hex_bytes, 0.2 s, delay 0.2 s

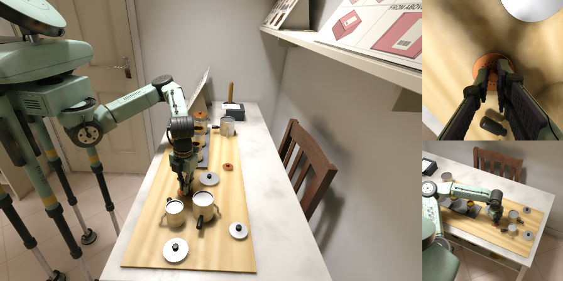R -82 547 573, 0 100 0, 88 0 -48, 11. Base. Camera 584, 1 52 86, 100 -3 0

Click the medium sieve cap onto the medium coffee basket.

8C47AD64D800800800FFF800800800
